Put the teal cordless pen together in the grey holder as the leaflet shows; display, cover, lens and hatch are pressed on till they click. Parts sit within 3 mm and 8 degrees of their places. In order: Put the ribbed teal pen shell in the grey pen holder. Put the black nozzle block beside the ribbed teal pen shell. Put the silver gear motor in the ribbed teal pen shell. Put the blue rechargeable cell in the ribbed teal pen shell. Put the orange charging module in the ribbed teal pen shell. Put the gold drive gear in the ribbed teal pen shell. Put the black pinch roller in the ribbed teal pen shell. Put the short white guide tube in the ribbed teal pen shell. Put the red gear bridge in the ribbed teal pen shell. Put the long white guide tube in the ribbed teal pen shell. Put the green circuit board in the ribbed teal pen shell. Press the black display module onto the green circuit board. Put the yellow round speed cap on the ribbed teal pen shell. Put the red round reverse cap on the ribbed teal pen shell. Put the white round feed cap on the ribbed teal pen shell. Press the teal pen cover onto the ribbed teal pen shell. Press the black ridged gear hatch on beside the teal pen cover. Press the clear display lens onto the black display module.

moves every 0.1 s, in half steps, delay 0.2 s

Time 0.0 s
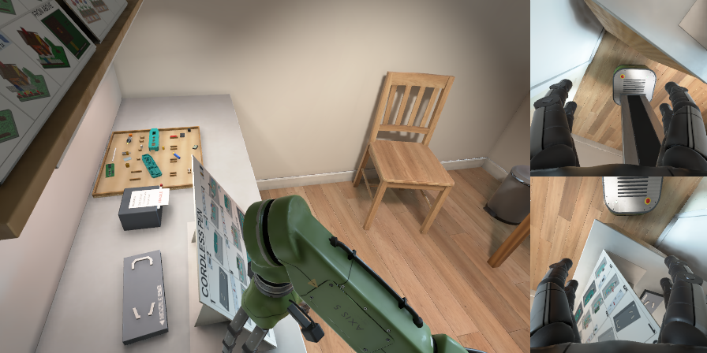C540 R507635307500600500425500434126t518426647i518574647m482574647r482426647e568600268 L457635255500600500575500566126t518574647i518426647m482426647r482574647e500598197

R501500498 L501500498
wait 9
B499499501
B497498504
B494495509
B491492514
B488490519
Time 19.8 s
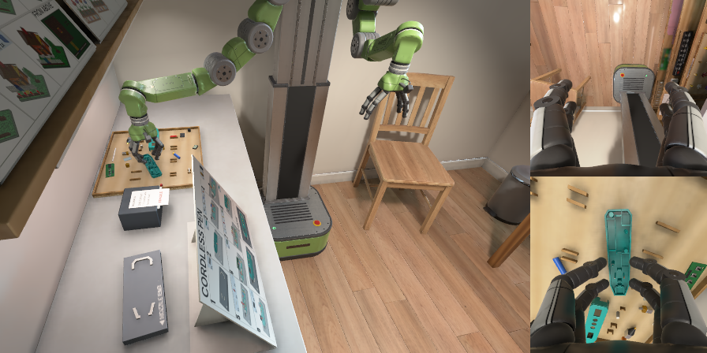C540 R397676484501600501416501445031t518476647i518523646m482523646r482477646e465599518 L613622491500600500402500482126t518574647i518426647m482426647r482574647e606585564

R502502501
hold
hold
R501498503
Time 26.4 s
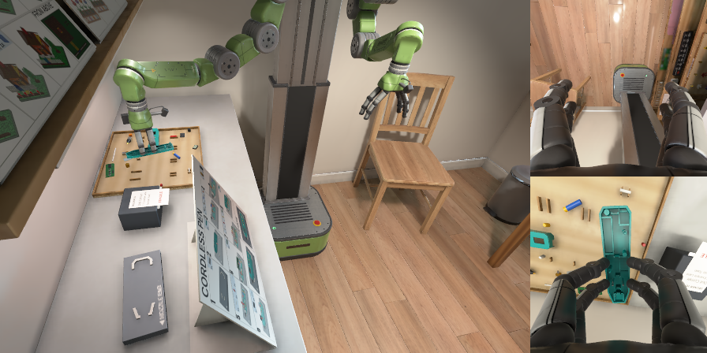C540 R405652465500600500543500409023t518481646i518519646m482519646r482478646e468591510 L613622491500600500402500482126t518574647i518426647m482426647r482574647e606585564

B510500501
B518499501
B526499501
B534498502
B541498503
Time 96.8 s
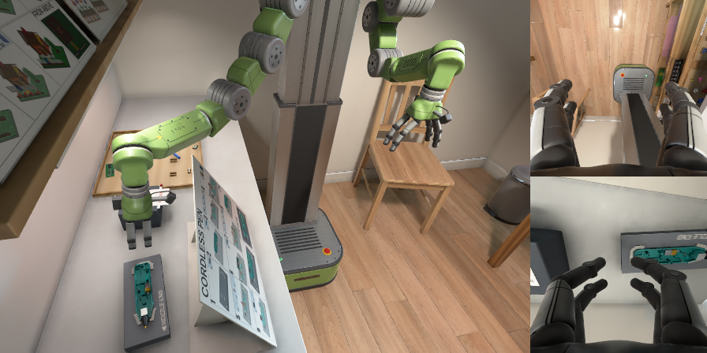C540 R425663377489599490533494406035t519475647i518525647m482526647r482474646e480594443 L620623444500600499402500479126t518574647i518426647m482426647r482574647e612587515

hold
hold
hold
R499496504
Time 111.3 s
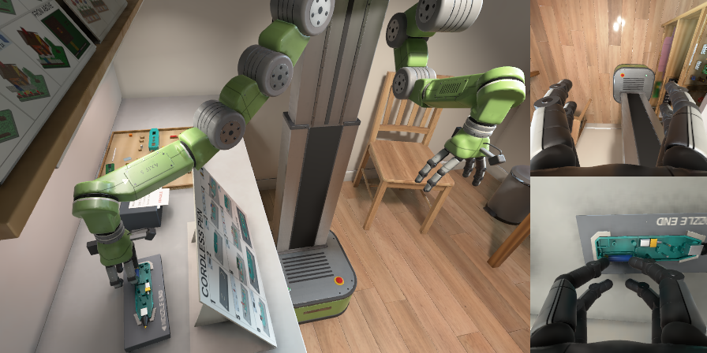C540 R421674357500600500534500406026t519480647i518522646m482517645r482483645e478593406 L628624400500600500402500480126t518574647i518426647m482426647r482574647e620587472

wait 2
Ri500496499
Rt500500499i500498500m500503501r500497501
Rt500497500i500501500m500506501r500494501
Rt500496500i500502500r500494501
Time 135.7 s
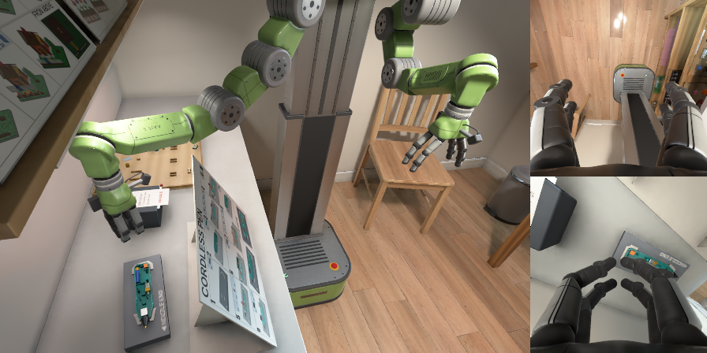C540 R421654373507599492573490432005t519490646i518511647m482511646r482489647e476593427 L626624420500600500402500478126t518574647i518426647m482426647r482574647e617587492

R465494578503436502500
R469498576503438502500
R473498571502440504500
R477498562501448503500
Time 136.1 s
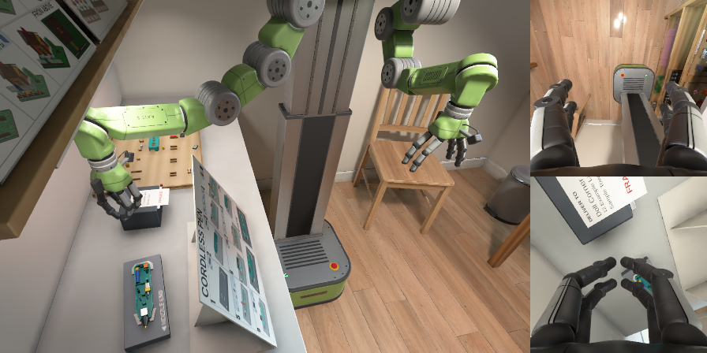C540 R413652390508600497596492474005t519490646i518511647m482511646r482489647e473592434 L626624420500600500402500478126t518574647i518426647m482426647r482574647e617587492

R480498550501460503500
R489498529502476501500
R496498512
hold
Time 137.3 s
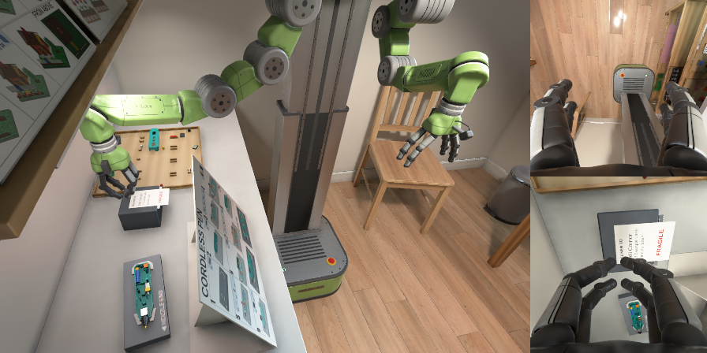C540 R405652413506600502599494515005t519490646i518511647m482511646r482489647e470592447 L624624429500600501402500478126t518574647i518426647m482426647r482574647e615587501

B453498500
B464499499
B478499499
hold
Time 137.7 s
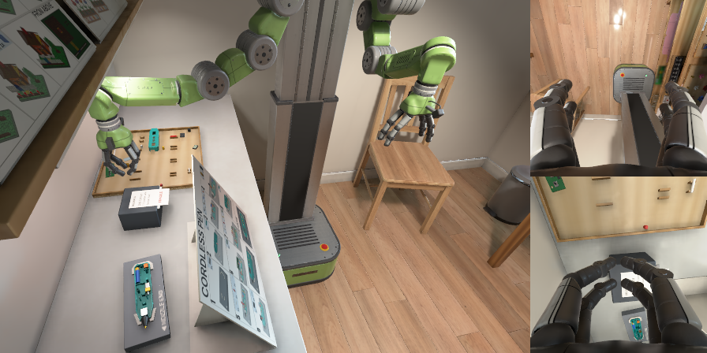C540 R398651437506600500599494515005t519490646i518511647m482511646r482489647e464592468 L617623453500600499402500478126t518574647i518426647m482426647r482574647e609587521

hold
hold
hold
hold
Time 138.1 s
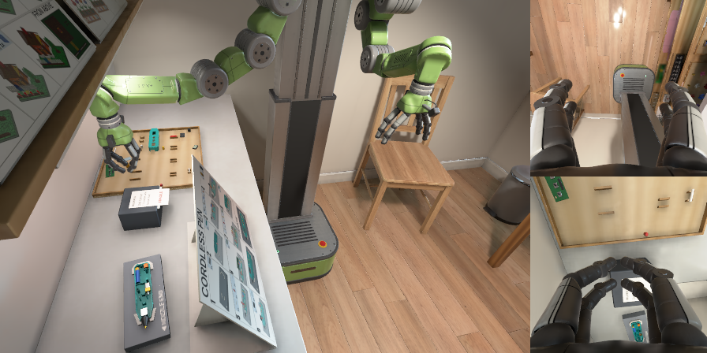C540 R398652438506600501599494515005t519490646i518511647m482511646r482489647e462592473 L617624454500600500402500478126t518574647i518426647m482426647r482574647e608587526

hold
R492496533497482501500
R483498554499462502500
R475500568499448502500
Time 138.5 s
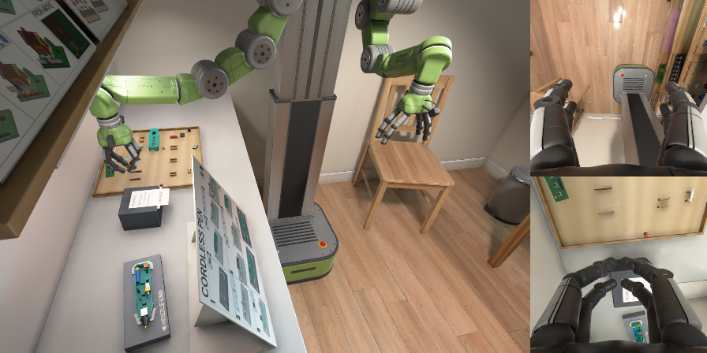C540 R398652439506600501599494515005t519490646i518511647m482511646r482489647e462592473 L617624454500600500402500478126t518574647i518426647m482426647r482574647e608587527

R472500576498442503500
R471498582498438503500
R471500584499438504500
R471504582499438504500
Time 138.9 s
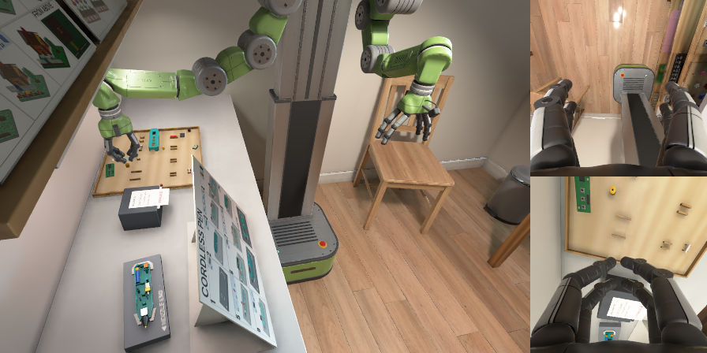C540 R392652452504600501588495547005t519490646i518511647m482511646r482489647e462592480 L617624454500600500402500478126t518574647i518426647m482426647r482574647e608587526

R470508579499438502500
R472518576499438502500
R474530570498438503500
R481546552498440503500
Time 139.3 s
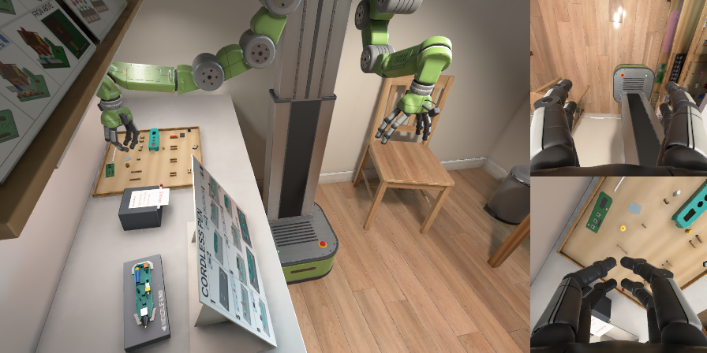C540 R385654471502600501553498585005t519490646i518511647m482511646r482489647e460591486 L617624455500600500402500478126t518574647i518426647m482426647r482574647e608587526

R488554535498446503500
R495554518499458502500
R500550507499472502500
R502540501499486502500
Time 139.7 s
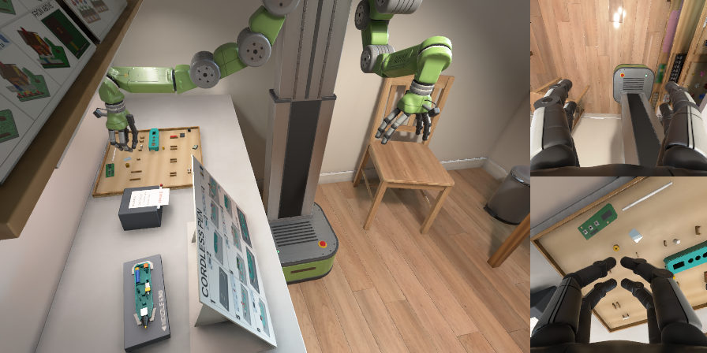C540 R381664481501600500515500599005t519490646i518511647m482511646r482489647e457591491 L617624455500600500402500478126t518574647i518426647m482426647r482574647e608587526

R504528501
R503514499
hold
hold
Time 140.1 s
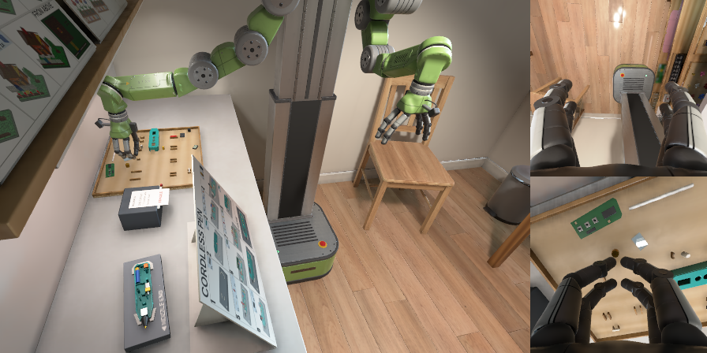C540 R381671481501600499505500600005t519490646i518511647m482511646r482489647e455592492 L617624454500600500402500478126t518574647i518426647m482426647r482574647e608587526

R502498501
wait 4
R503498499
hold
hold
hold
R503510495
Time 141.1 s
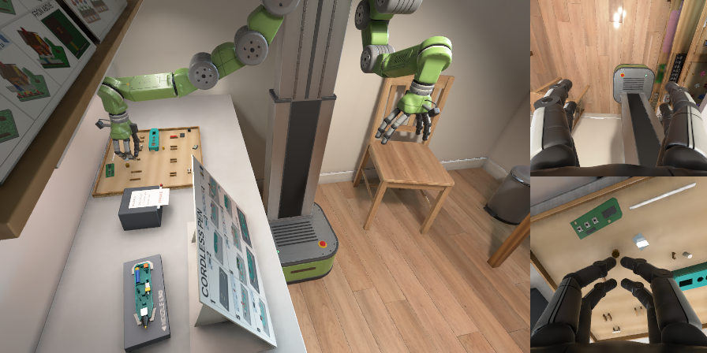C540 R381672481500600499505501600005t519490646i518511647m482511646r482489647e455592492 L617624454500600500402500478126t518574647i518426647m482426647r482574647e608587526

R504520491502498501500
R503524492
R502522497
R503520499
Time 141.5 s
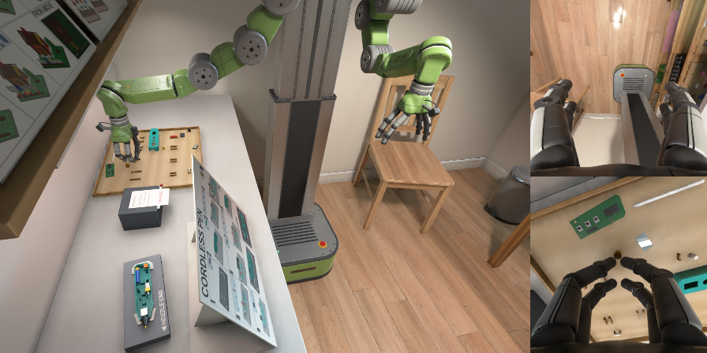C540 R381675480500600500505500600005t519490646i518511647m482511646r482489647e455592491 L617624455500600500402500478126t518574647i518426647m482426647r482574647e608587526

R503514499
hold
R502500501
hold
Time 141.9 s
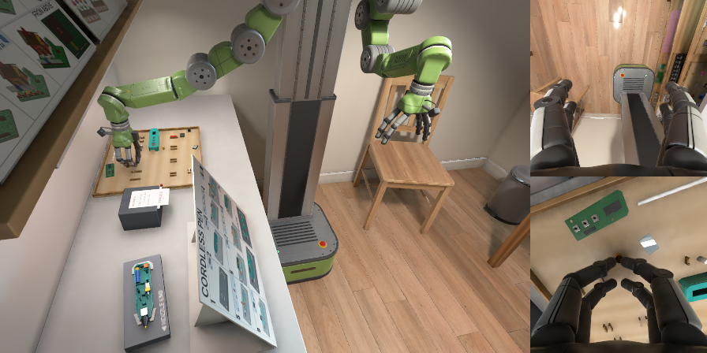C540 R381679479500600500505500600005t519490646i518511647m482511646r482489647e454592490 L617624454500600500402500478126t518574647i518426647m482426647r482574647e608587526

hold
hold
R502500501
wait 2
Rt500502500i500498500m500498500r500503500
R503502499t500504500i500495500m500496500r500505500
Rm500496500
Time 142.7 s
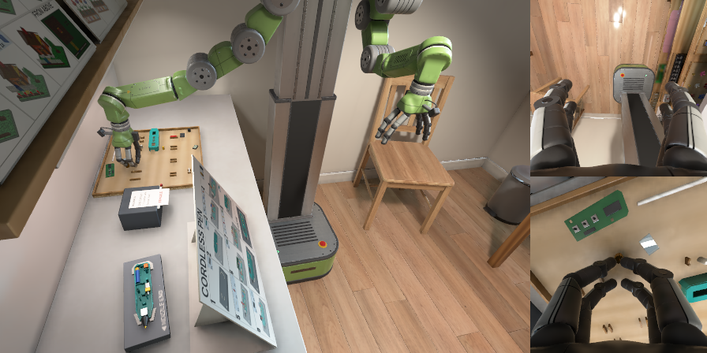C540 R381679480500600500505500600005t519490646i518510647m482511646r482489647e454592490 L617624454500600500402500478126t518574647i518426647m482426647r482574647e608587526

R503500499t500504500i500495500m500495500r500505500
Rt500502499i500496498m500497498r500504498
Rt500505498i500491496m500492496r500509496
Rt500508495i500487493m500487493r500513493
Rt500509496
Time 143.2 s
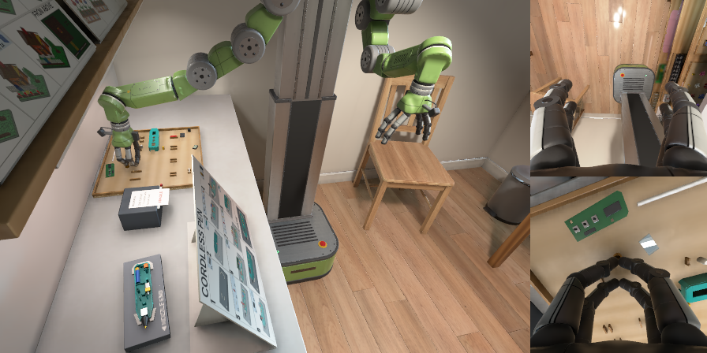C540 R381679480499600500505500600000t519493647i518507647m482507647r482493647e454592490 L617624455500600500402500478126t518574647i518426647m482426647r482574647e608587526

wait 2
R503488502
R503472502
R502450501500498500500
R504434498500496500500
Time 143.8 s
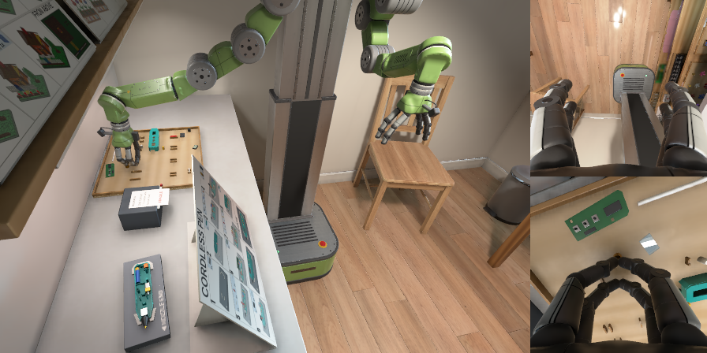C540 R381679479500600500505500600000t519493646i518507646m482506646r482495646e454593491 L617624454500600500402500478126t518574647i518426647m482426647r482574647e608587526

R509422487500492500500
R516416472500490500500
R529426447501490498500
R543446423499490497500
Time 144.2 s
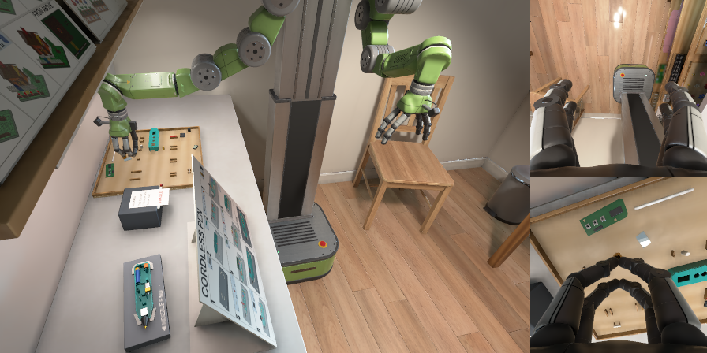C540 R382666478499600500502500600000t519493646i518507646m482506646r482495646e458593491 L617624455500600500402500478126t518574647i518426647m482426647r482574647e608587526

R552468407499488497500
R555484402501488498500
R555494402501488498500
R555496402498488499500
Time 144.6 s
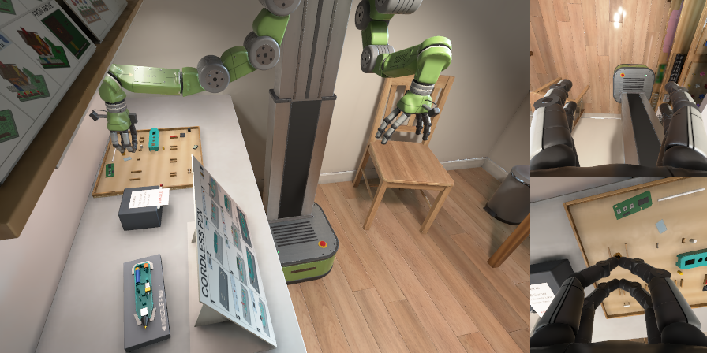C540 R388655467499600500495500600000t519493646i518507646m482506646r482495646e464593485 L617624455500600500402500478126t518574647i518426647m482426647r482574647e608587526

R555498402498488499500
R555498402500490500500
R554498404500490500500
R554498404498488499500
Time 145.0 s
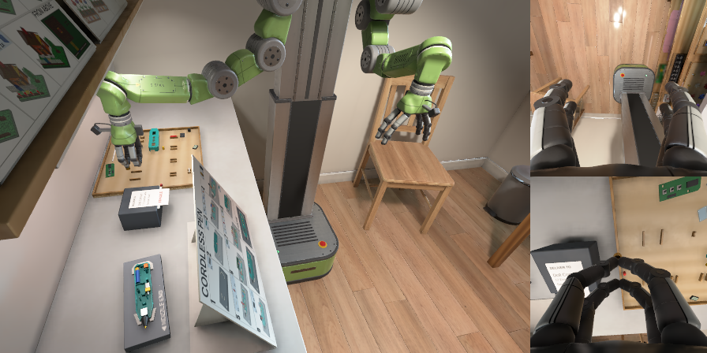C540 R401654443499600501485499599000t519493646i518507646m482506646r482495646e470594478 L617624454500600500402500478126t518574647i518426647m482426647r482574647e608587526

R554500404498488499500
R554500404498488499500
R554498404497490501500
R556498405497490501500
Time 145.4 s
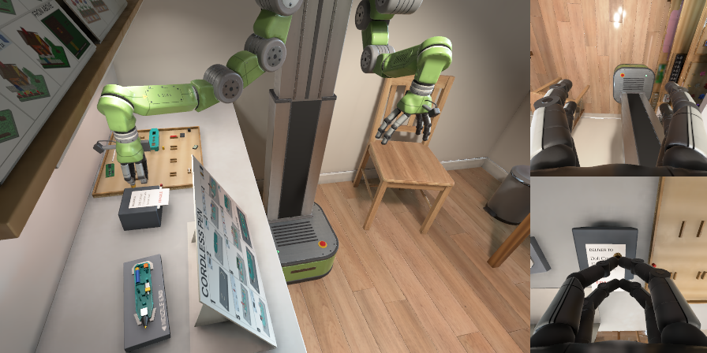C540 R412654422499600501477499597000t519493646i518507646m482506646r482495646e473593469 L617624454500600500402500478126t518574647i518426647m482426647r482574647e608587526

R552502410497490501500
R547508418498490499500
R539518432500492500500
R532526447499492502500
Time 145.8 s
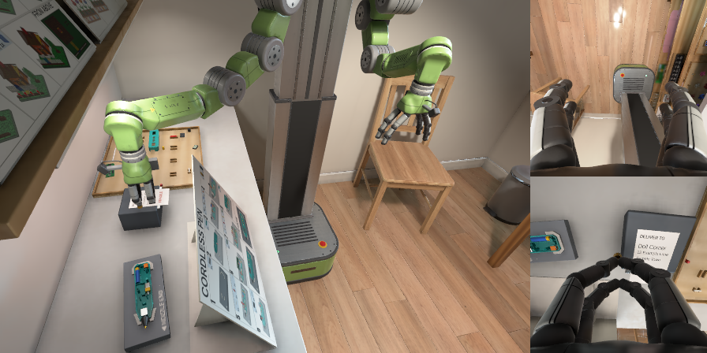C540 R424654401499600501470499595000t519493646i518507646m482506646r482495646e476591458 L617624454500600500402500478126t518574647i518426647m482426647r482574647e608587526

R518536471
R507540493
R501526503
hold
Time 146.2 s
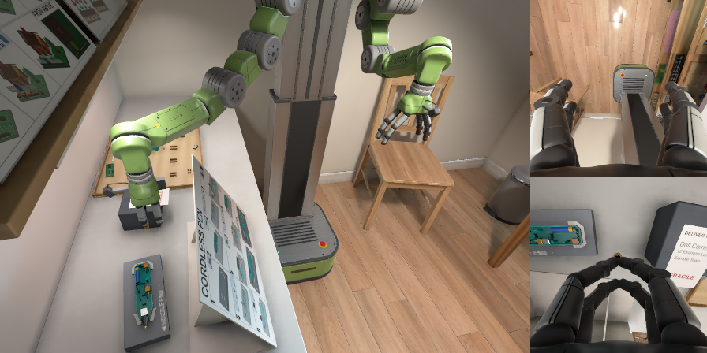C540 R430660389499600501465498593000t519493646i518507646m482506646r482495646e476588450 L617624454500600500402500478126t518574647i518426647m482426647r482574647e608587527

hold
hold
hold
hold
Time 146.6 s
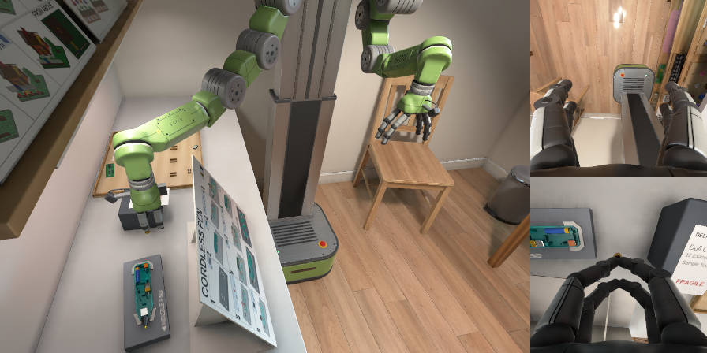C540 R430664389499600501465499594000t519493646i518507646m482506646r482495646e476589450 L617624454500600500402500478126t518574647i518426647m482426647r482574647e608587527

B503500500
B511500500
B522500500
R502500497500500500500 B533501500
B542501500
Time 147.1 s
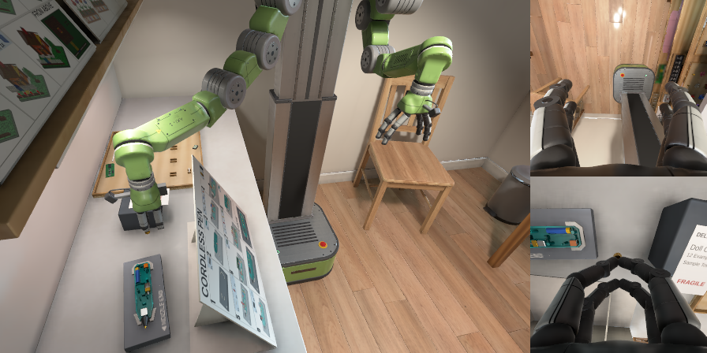C540 R430663388499600500465500594000t519493646i518507646m482506646r482495646e476589449 L617623453500600500402500478126t518574647i518426647m482426647r482574647e608587525

B548501500
B551501500
B551502500
R501496506 B549501500
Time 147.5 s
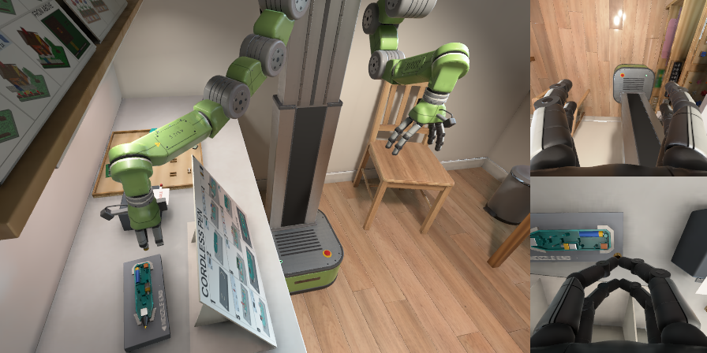C540 R434664372499600500465500594000t519493646i518507646m482506646r482495646e480589433 L621624437500600500402500478126t518574647i518426647m482426647r482574647e612587508

B543501500
B535501501
B525501501
B514500500
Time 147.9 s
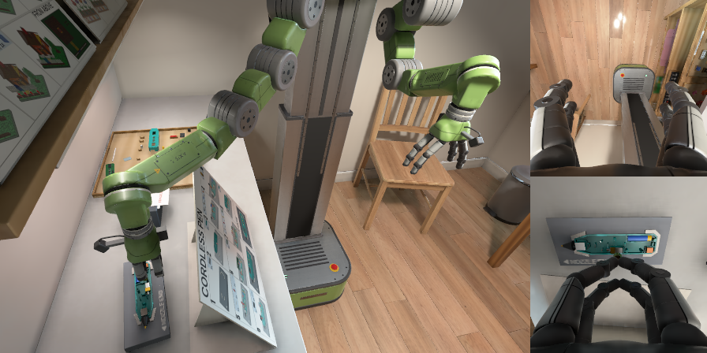C540 R440664351499600500465499594000t519493646i518507646m482506646r482495646e486589413 L626624416500600500402500478126t518574647i518426647m482426647r482574647e617587489

hold
hold
hold
hold
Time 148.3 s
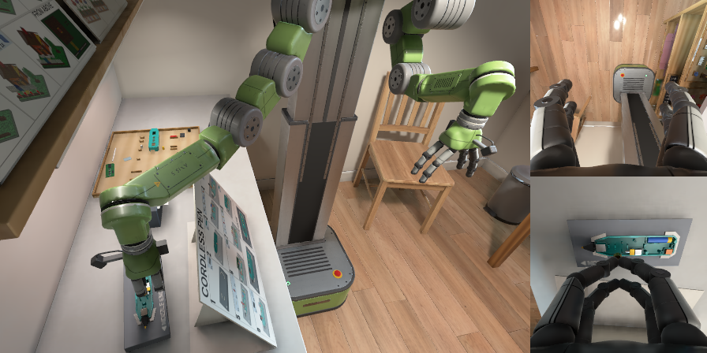C540 R442664344499600501465499594000t519493646i518507646m482506646r482495646e487589406 L628624409500600500402500478126t518574647i518426647m482426647r482574647e619587482

hold
hold
hold
hold
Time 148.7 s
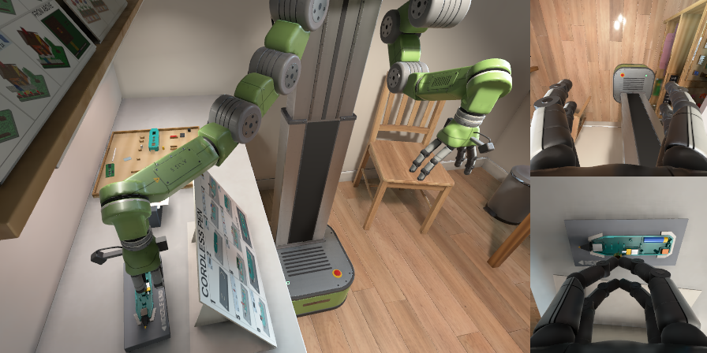C540 R441664345499600500465500594000t519493646i518507646m482506646r482495646e487589406 L628624410500600500402500478126t518574647i518426647m482426647r482574647e619587482

hold
hold
R500508507
R498520511500502500500
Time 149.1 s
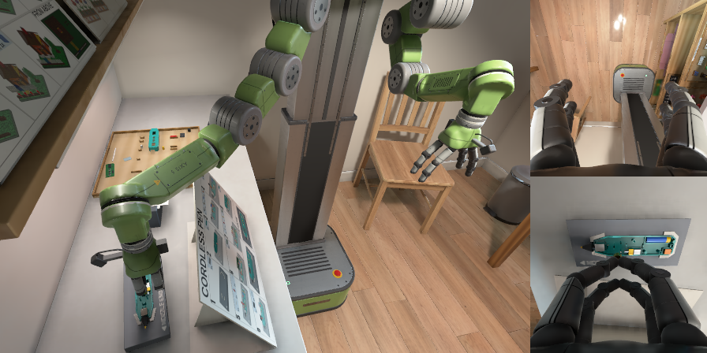C540 R441664344499600500465499594000t519493646i518507646m482506646r482495646e487589406 L628624410500600500402500478126t518574647i518426647m482426647r482574647e619587482

R497522508
R497516505
R499508504
hold
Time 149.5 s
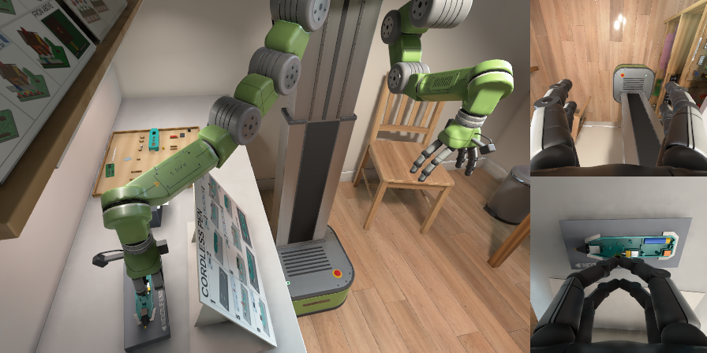C540 R441667346499600500465499594000t519493646i518507646m482506646r482495646e487589406 L628624410500600500402500478126t518574647i518426647m482426647r482574647e619587482

R502498504
R502498504
hold
hold
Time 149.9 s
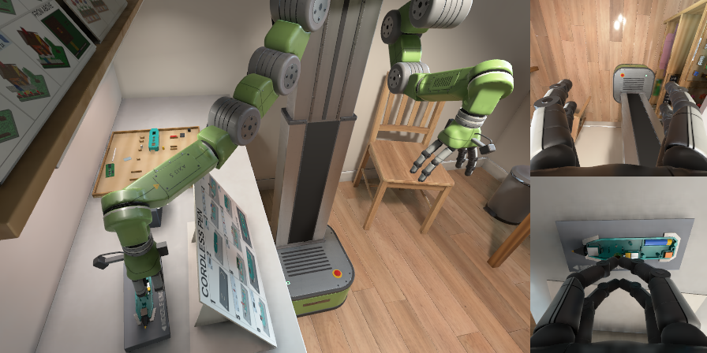C540 R440669346499600500465499594000t519493646i518507646m482506646r482495646e487590406 L628624410500600500402500478126t518574647i518426647m482426647r482574647e619587482

hold
hold
hold
R501496506
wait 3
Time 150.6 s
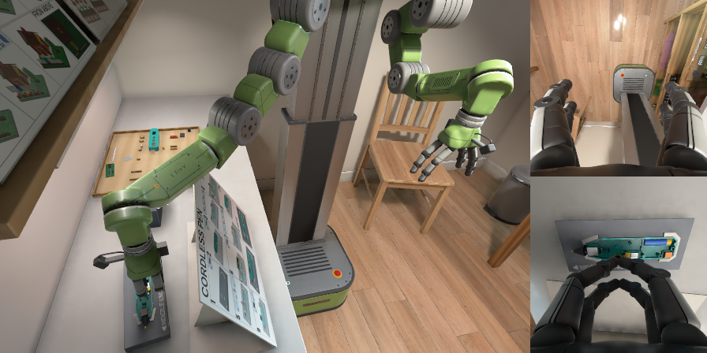C540 R440669346499600500465499594000t519493646i518507646m482506646r482495646e487590406 L628624410500600500402500478126t518574647i518426647m482426647r482574647e619587482

R503500499499500497500
R504502498
R503504499
R502508501
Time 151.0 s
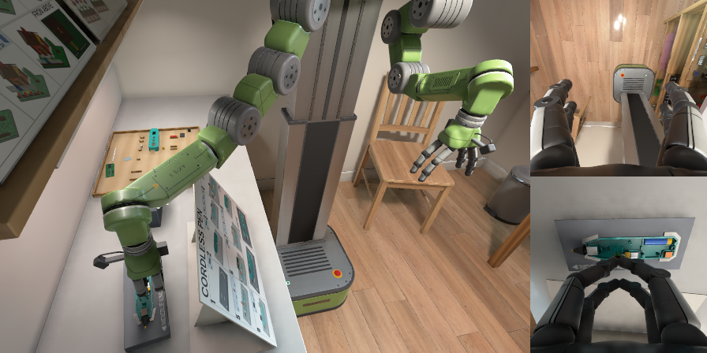C540 R441669346500600500465500594000t519493646i518507646m482506646r482495646e486590406 L628624410500600500402500478126t518574647i518426647m482426647r482574647e619587482

R501508503
R502510504
R502510504
R501510503
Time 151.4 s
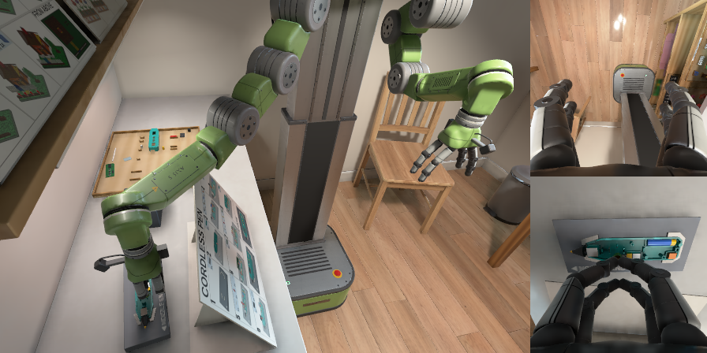C540 R441671346501600500465500594000t519493646i518507646m482506646r482495646e486589405 L628624410500600500402500478126t518574647i518426647m482426647r482574647e619587482

R501508503
R501508503
R502504504
hold
